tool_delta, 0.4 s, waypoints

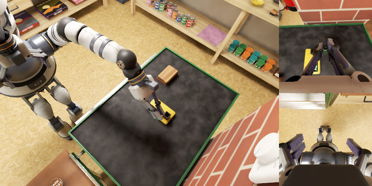R -359 514 357, 0 100 0, -66 0 -75, 120. L 102 594 256, 54 66 -53, -70 -1 -72, 12. Camera 720, 4 87 50, 100 -5 0

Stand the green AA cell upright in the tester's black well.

R500500500500500500500 L498443519499501502488
